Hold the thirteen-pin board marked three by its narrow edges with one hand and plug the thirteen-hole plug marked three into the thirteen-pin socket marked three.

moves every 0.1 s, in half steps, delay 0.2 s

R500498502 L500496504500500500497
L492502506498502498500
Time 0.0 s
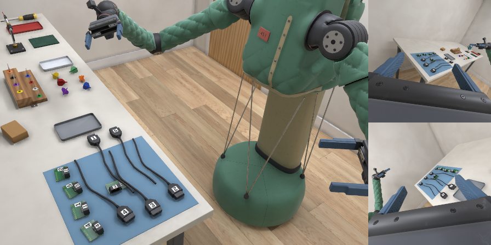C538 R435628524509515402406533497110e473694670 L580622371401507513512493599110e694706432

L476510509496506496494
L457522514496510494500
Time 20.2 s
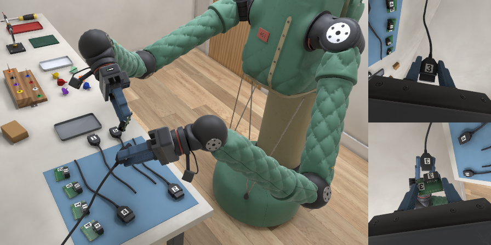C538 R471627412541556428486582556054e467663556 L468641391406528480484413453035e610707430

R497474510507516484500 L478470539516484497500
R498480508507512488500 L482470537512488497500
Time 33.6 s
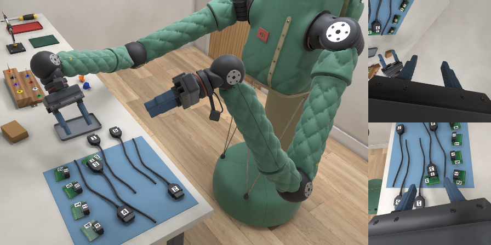C538 R427667449546575454429501430062e456666582 L484621412412535469492423437054e602706434

hold
hold
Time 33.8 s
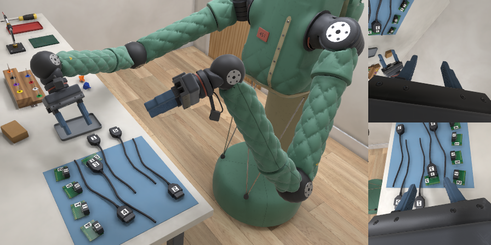C538 R427667449546575454429501430062e456666582 L484621412412535469492423437054e602706434

hold
hold
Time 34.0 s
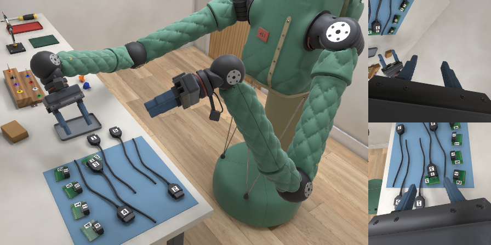C538 R427667449546575454429501430062e456666582 L484621412412535469492423437054e602706434

done
